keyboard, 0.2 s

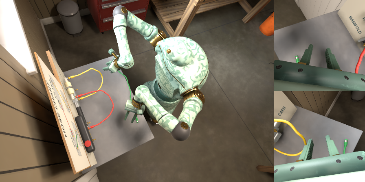R -77 1002 557, -62 76 20, 40 8 91, 36. L 85 1014 203, -28 76 -59, -95 -13 27, 36. Base. Camera 1134, 12 93 36, 99 -13 0

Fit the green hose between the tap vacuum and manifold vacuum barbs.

R> d17 f21 w39 i2 e8 L> d30 f17 w9 k1 q7 l3
